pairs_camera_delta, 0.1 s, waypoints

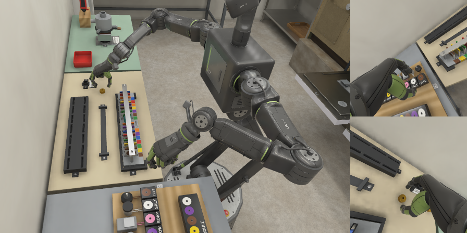R -373 -162 1462, -9 74 67, -100 -4 -8, 50, tips 15 14 124, 24 80 126, 6 79 125, -10 40 66, -22 40 58. L -39 152 948, -10 74 67, 96 -10 26, 45, tips 15 -17 124, 23 -76 125, 6 -77 125, -10 -41 64, -21 -39 59. Base. Camera 947, 9 -73 -67

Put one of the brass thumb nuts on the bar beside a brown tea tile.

R: position x=-1 y=+3 z=+3 rotation rx=+0.0 ry=-0.3 rz=+0.2 grip=-1 thumb thumb_x=+0 thumb_y=+0 thumb_z=+0 index index_x=+0 index_y=+1 index_z=+0 middle middle_x=+1 middle_y=+0 middle_z=+0 ring ring_x=+0 ring_y=+0 ring_z=+1 little little_x=+0 little_y=+0 little_z=+0 | L: position x=+17 y=+8 z=-19 rotation rx=+0.1 ry=-0.1 rz=-0.6 grip=+1 thumb thumb_x=+0 thumb_y=+1 thumb_z=+0 index index_x=+0 index_y=+1 index_z=+0 middle middle_x=+0 middle_y=+1 middle_z=+0 ring ring_x=+0 ring_y=+0 ring_z=+1 little little_x=+0 little_y=+0 little_z=+0 | base forward=+0 left=+0 turn_left=+0.0
